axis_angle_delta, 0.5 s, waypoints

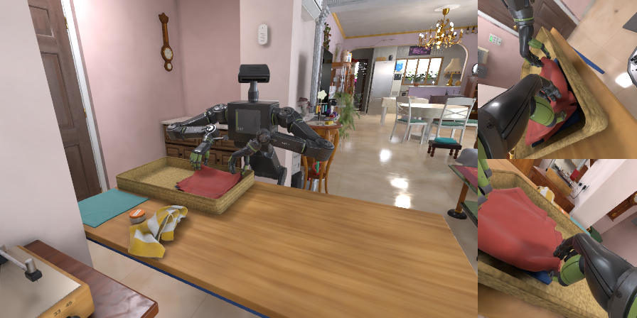R 425 -112 865, 23 0 -97, 97 0 23, 31, tips 15 24 125, 21 69 125, 4 70 125, -13 70 122, -27 72 109. L 410 100 870, 29 -5 -96, -1 100 -6, 29, tips 15 -25 124, 21 -69 125, 4 -69 126, -13 -69 122, -27 -71 109. Base. Camera 1393 612 1295, -85 -44 -31, -45 89 -1

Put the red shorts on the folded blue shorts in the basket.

right position: 9.0 1.1 14.5; rotation: -0.04 1.00 0.00 5.2; gripper: 3.0; thumb: 0.0 0.0 0.0; index: 0.0 0.0 0.0; middle: 0.0 0.1 0.0; ring: 0.0 0.0 0.0; little: 0.0 0.0 0.0
left position: 8.7 5.9 12.0; rotation: 0.16 0.79 0.59 16.0; thumb: -0.1 0.1 0.0; index: 0.0 0.0 0.0; middle: 0.0 0.1 0.0; ring: 0.0 0.1 0.0; little: 0.0 0.1 0.0
base: 0.0 0.0 0.0
